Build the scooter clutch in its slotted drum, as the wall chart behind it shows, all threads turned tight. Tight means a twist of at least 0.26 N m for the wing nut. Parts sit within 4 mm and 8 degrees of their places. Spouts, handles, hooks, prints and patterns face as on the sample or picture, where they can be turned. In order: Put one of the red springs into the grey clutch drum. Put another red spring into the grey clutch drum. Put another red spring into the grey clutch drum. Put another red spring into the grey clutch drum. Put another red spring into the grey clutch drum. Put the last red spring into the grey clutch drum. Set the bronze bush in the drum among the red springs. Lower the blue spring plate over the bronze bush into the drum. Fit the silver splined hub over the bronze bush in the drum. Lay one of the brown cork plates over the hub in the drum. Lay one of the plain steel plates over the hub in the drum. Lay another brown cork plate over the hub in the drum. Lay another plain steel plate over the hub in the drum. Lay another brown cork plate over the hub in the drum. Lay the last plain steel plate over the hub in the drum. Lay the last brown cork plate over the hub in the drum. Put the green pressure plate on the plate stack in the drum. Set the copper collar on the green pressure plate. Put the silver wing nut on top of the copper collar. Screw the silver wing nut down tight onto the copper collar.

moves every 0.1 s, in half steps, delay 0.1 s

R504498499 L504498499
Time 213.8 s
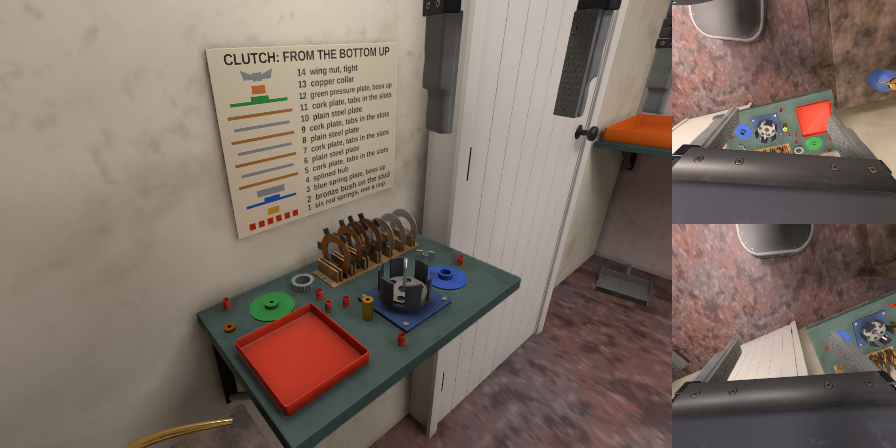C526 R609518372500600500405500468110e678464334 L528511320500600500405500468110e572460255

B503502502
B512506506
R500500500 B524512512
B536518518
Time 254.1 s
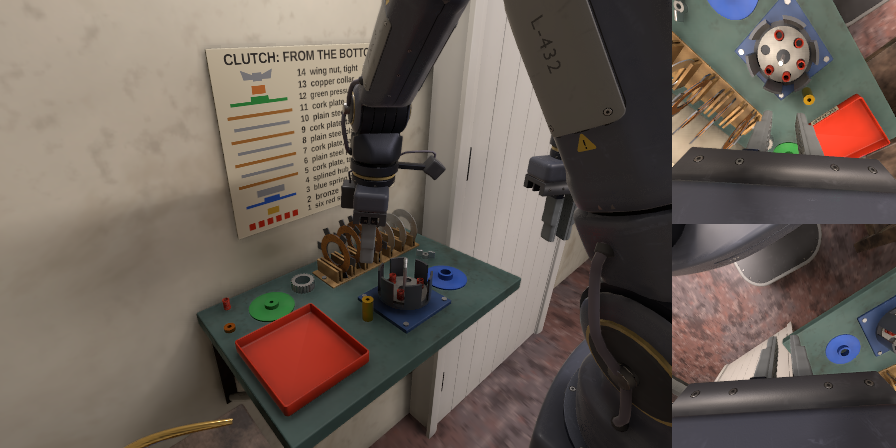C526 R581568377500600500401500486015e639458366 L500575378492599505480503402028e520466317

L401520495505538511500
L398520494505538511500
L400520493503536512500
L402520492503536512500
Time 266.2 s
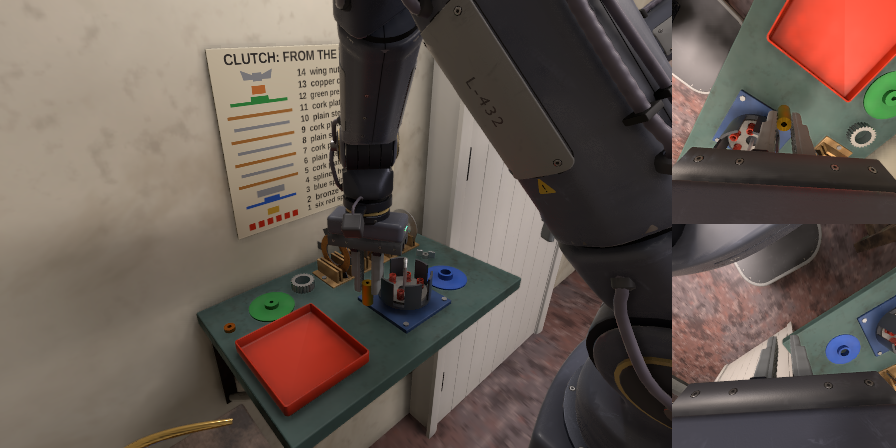C526 R581568377500600500401500486015e639458366 L506579369500600500407500537016e508470308

L547420528
L562434534
L560462535
L552488529
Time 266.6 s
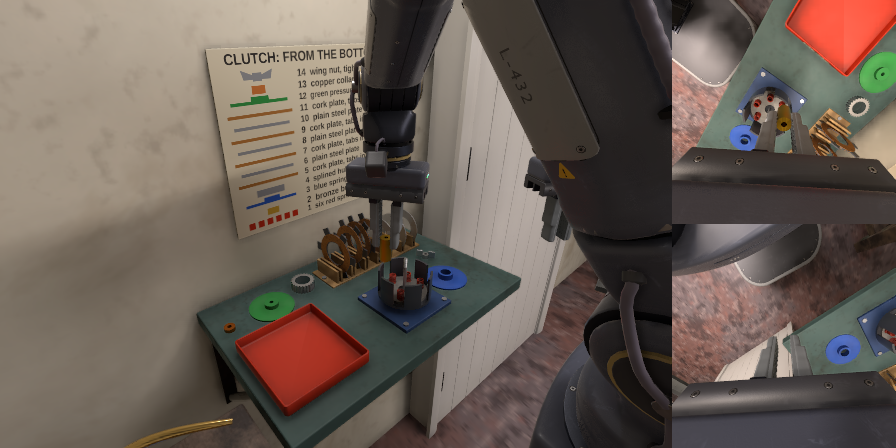C526 R581568377500600500401500486015e639458366 L515565374500600500407500537016e513467307

L532514518
L515528508
L506526500
L502516499
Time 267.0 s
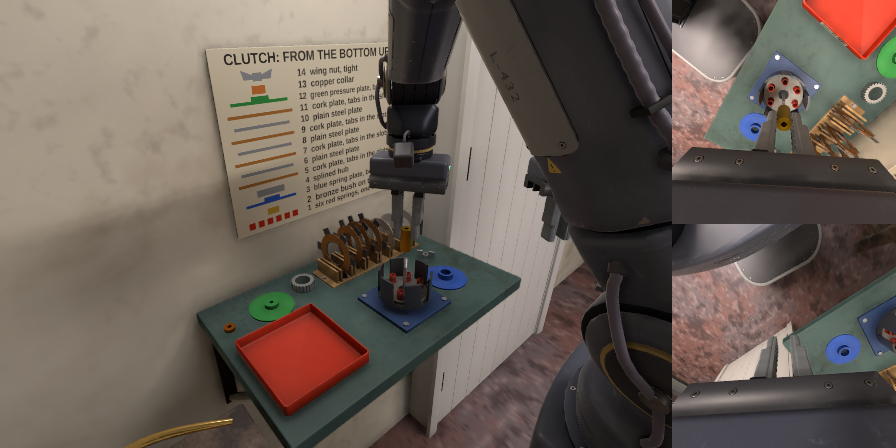C526 R581568377500600500401500486015e639458366 L522567379500600499407500537016e513468312

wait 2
L502498499
hold
L502500499
L501508498
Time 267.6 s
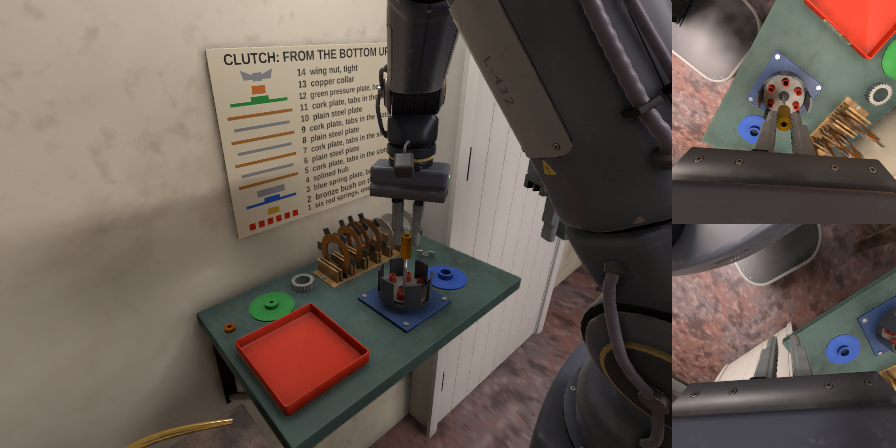C526 R581568377500600500401500486015e639458366 L522569379500600500407500537016e512469314

L501516498
L501514498
hold
hold
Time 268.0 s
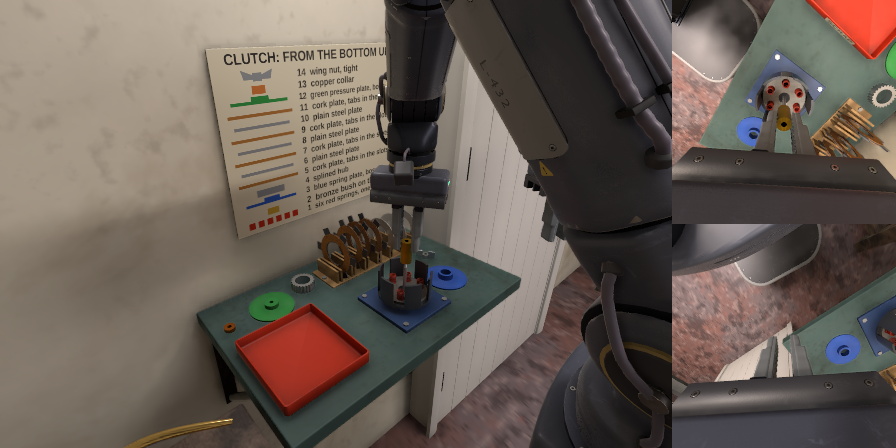C526 R581568377500600500401500486015e639458366 L522572379500600500407500537016e512470315

hold
L502510499
L502526499
L502542499e485518521
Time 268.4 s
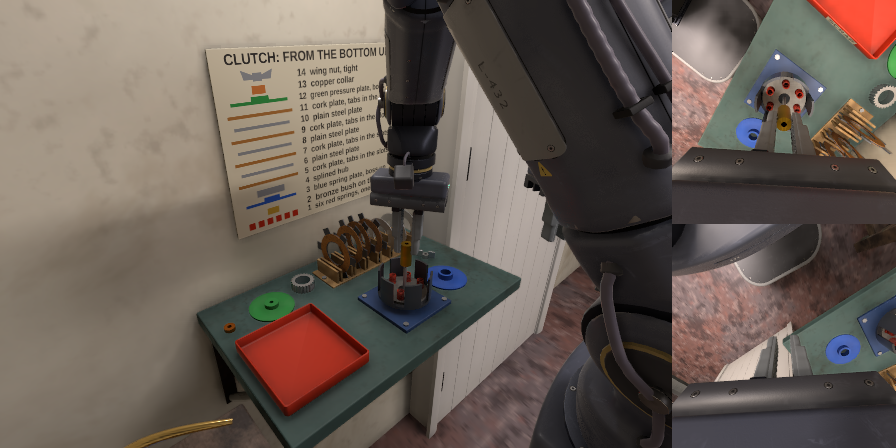C526 R581568377500600500401500486015e639458366 L522574379500600500407500537016e512470315

L502548499e482522526
L501544498
L499538498
L500524500
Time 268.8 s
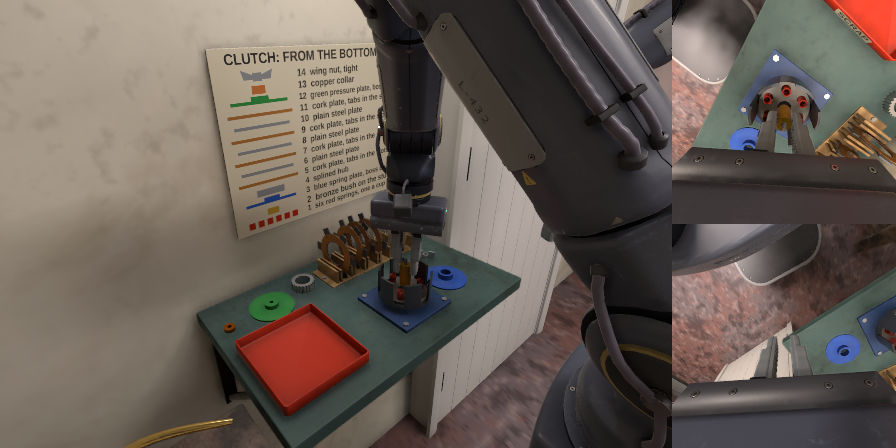C526 R581568377500600500401500486015e639458366 L522584379500600499407500537016e508474322

L502514499500500500510
L502504499500500500509
hold
hold
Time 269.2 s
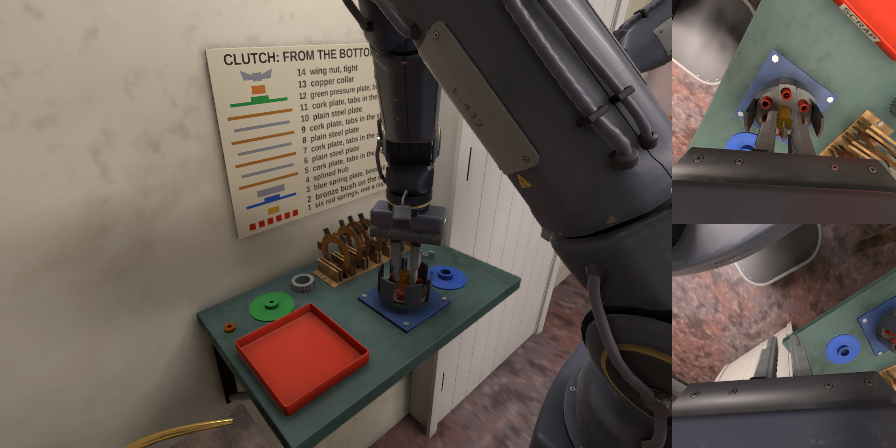C526 R581568377500600500401500486015e639458366 L522586379500600499407500537026e508475323

L501498498
hold
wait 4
R500500500500500500529 L502496499
R489506505 L502484499
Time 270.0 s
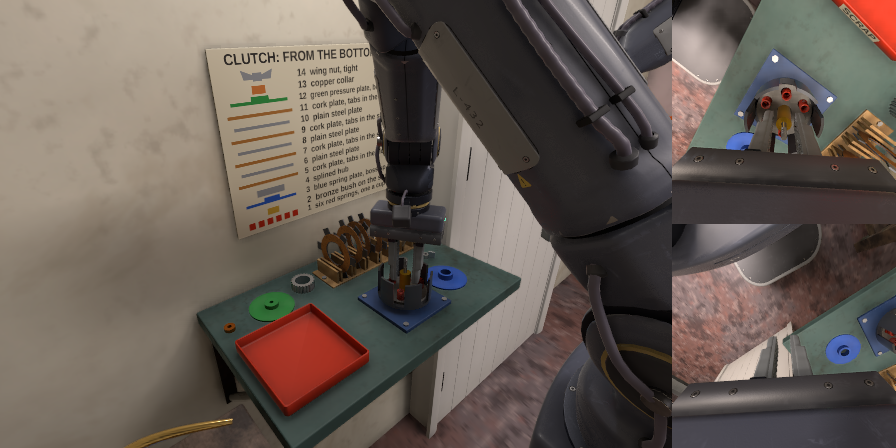C526 R581568377500600500401500486015e639458366 L522586379500600499407500537025e508475323

R476512511 L500466500
R454524521 L492444500500494500500
R436534533 L484428502500488500528
R422542541 L467430509500478500500
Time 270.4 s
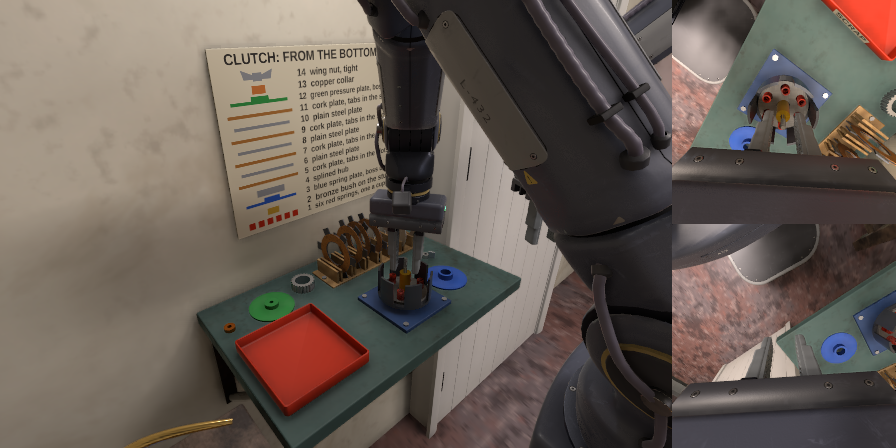C526 R573572381500600500401500486042e627461371 L521577379500600499406500534025e510471317

R420544541e414540541 L452448514500468500500
R416548542 L444462516501462502500
R418546542 L444474516501462502500
R431536534 L444484516500462500500
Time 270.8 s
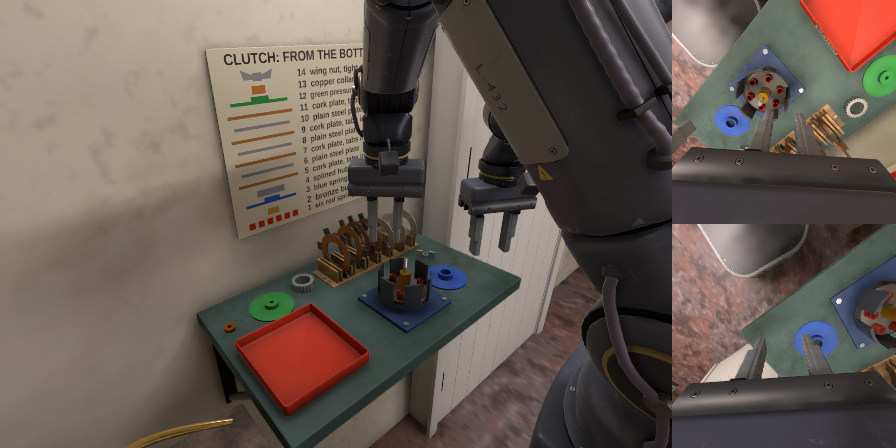C526 R556582391501600500401501486044e608470379 L511567383500600500401500511025e510470314

R446528528 L444490514500462500500
R466518518 L444496514500462500500
R484508509 L444504516500462500500
L444512516501462502500
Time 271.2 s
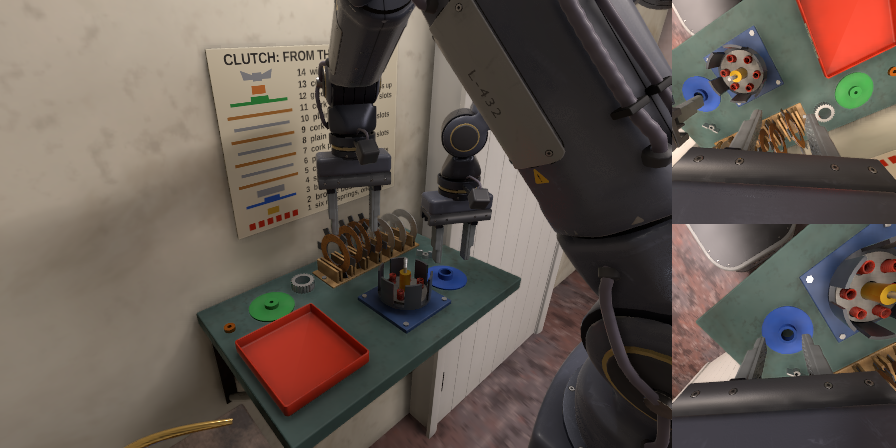C526 R545588396501600500401501486044e601476381 L498566386500600500402500482053e508473317

L446516515501464502500
L444522516501462502500
L445530518502462499500
L446546515502464499500
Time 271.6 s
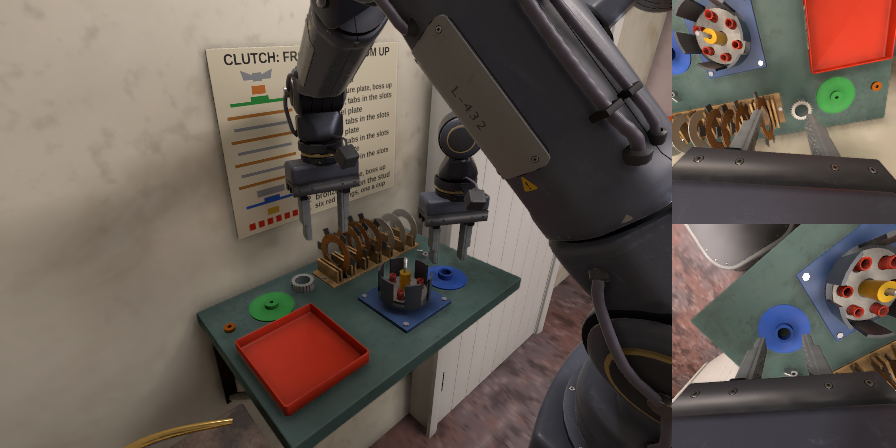C526 R545588396500600500401500486044e601476381 L487569390500600500409500459053e506476321

L452558514501468502500
L469564509501478502500
L487558504501490502500
L498540501
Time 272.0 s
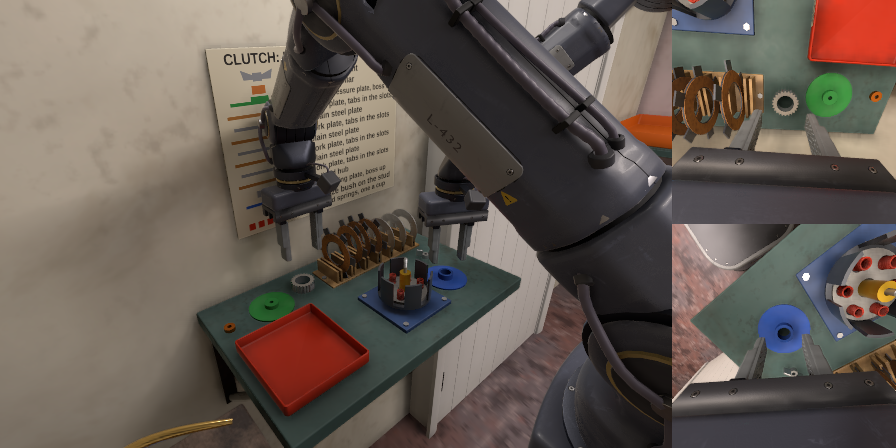C526 R545588396500600500401500486044e601476381 L477583393500600500421500439053e501485329

L502522499
L502506499
hold
hold
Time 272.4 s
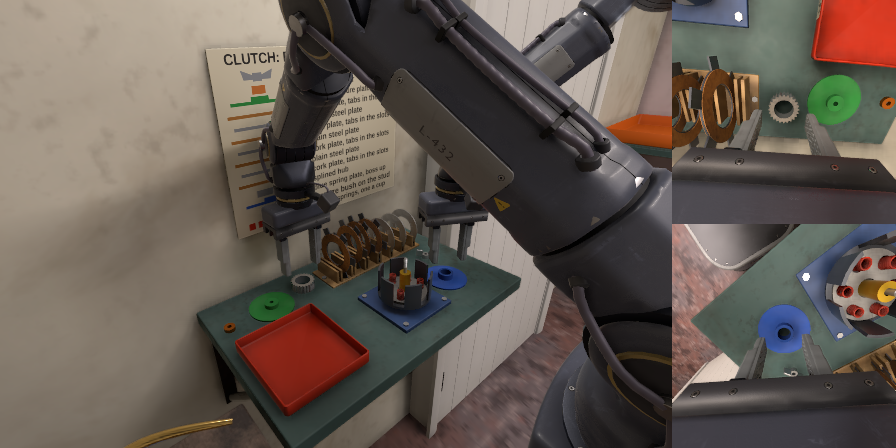C526 R545588396500600500401500486044e601476381 L476587393500600500421500438053e500487330

hold
hold
R500512500
R500526500500498500500
R502532499
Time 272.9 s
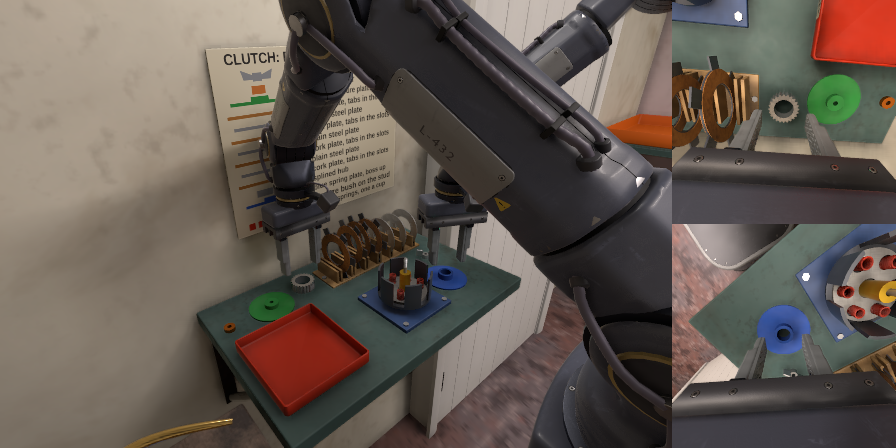C526 R545591396500600500401500486044e599478382 L477587393500600500421500438053e500487330

R504528499
R504524499
R502518499
R500510500
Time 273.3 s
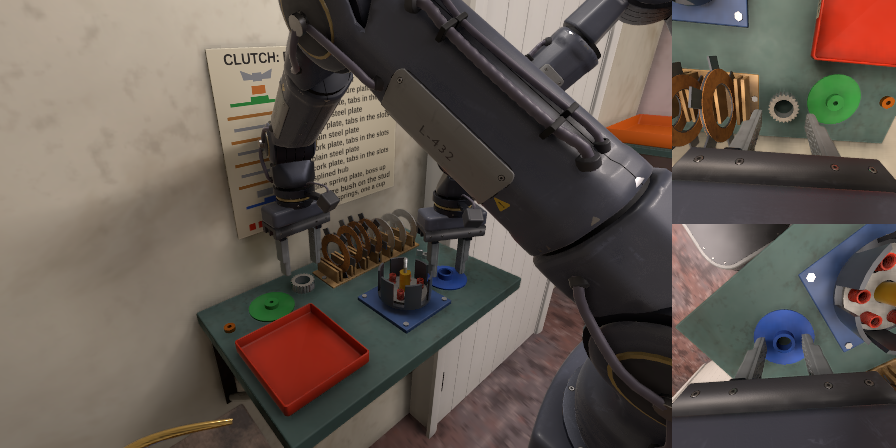C526 R545596396500600500401500485044e597480383 L477587393500600500421500438053e500487330

hold
hold
R504498499501500502460
R504498499500500500460
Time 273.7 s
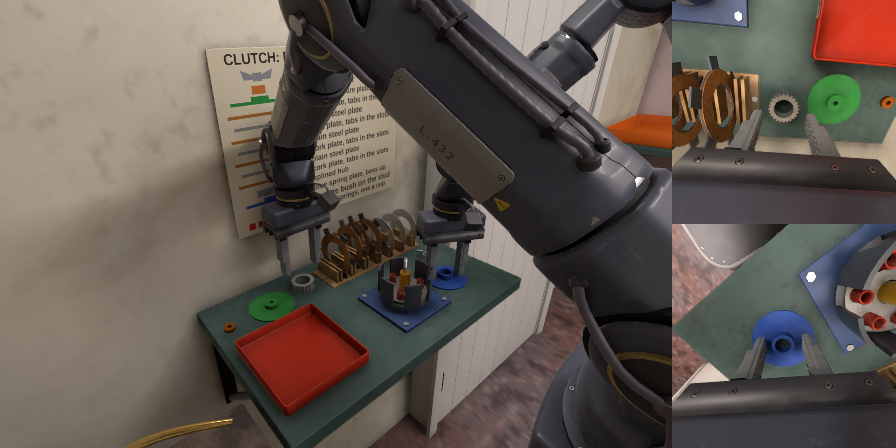C526 R545597396500600500401500485044e596481383 L477587393500600500421500438053e500486330

R502498499500500500460
hold
R501498498500500500460
R501498498500500500472
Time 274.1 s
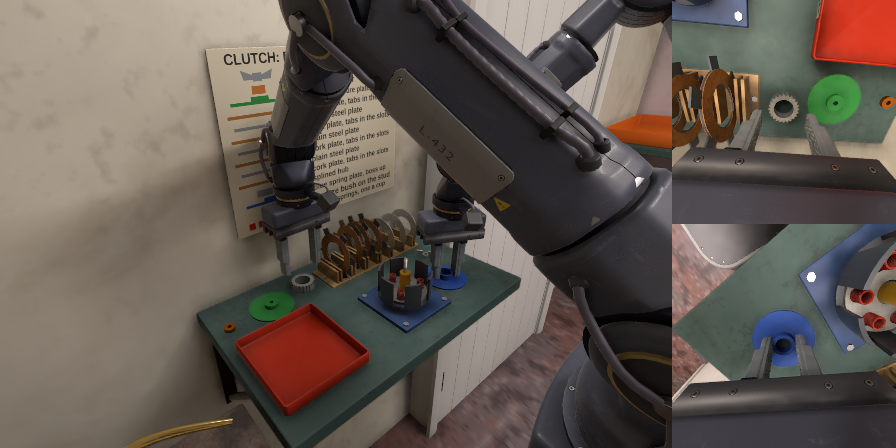C526 R545597396500600500401500485027e597480383 L477587393500600500421500438053e500487330

R502496499
R502484499
R502466499
R501438498
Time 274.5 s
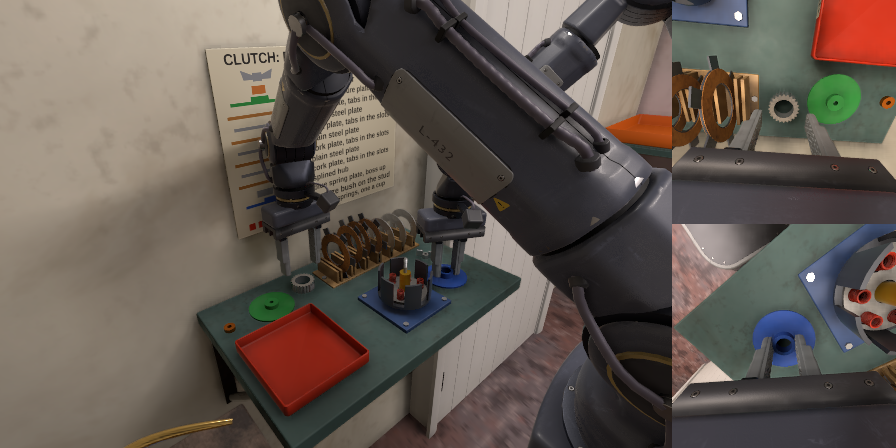C526 R545594396500600500401500485027e598479382 L476587393500600500421500438053e500487330

R497414497
R481406485
R464414469
R446428455
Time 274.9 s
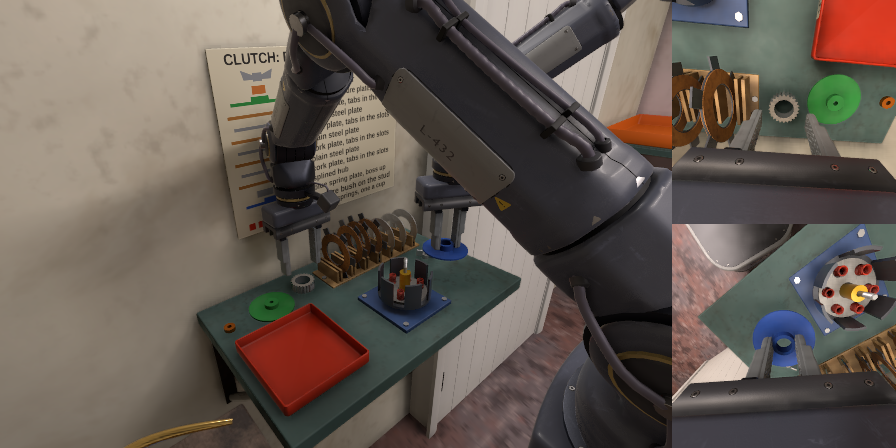C526 R541576393500600500401500485027e603472377 L477587393500600500421500438053e500486330

R432442444
R427458442
R433476446
R454510461
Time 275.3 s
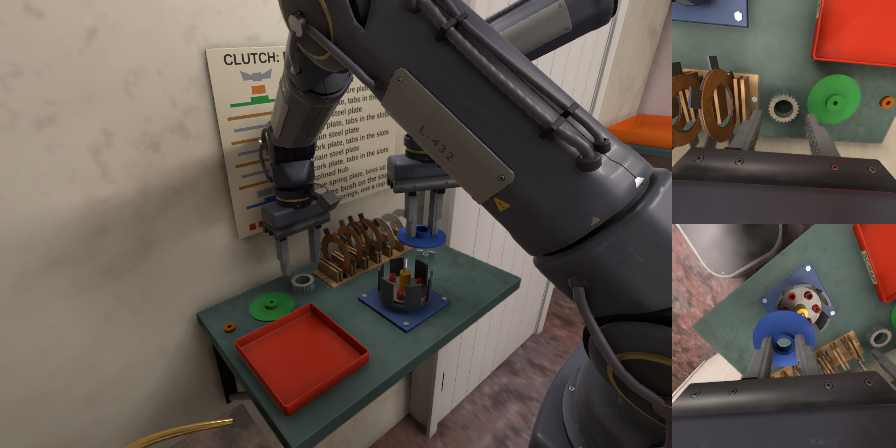C526 R526567382501600500401501485027e596474371 L476587393500600500421500438053e500487330

R475540478
R491554492
R501554498
R504538499
